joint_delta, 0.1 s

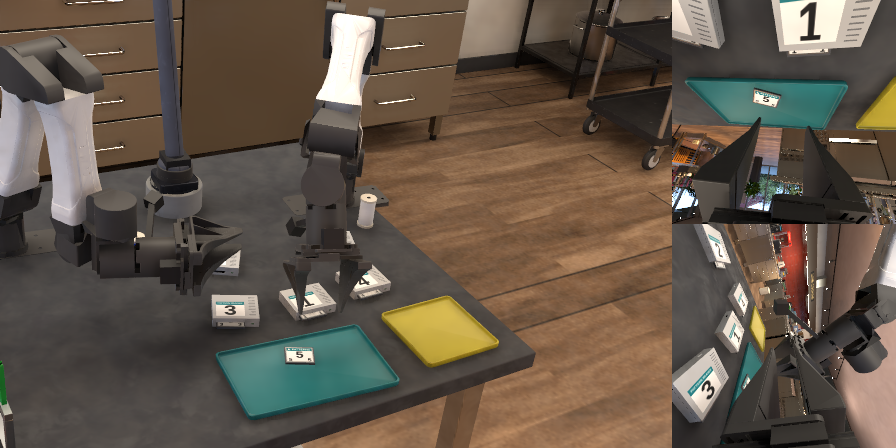R joints 24 20 150 -81 38 90, 319 -11 123, 24 97 1, -1 0 100, 24. L joints 32 21 94 35 99 16, 445 78 70, 50 -12 -86, 24 97 0, 56. Camera 1405 -461 857, -75 43 -51, 44 89 11

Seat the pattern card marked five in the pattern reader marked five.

R500500500500500500499 L508571410518486476500
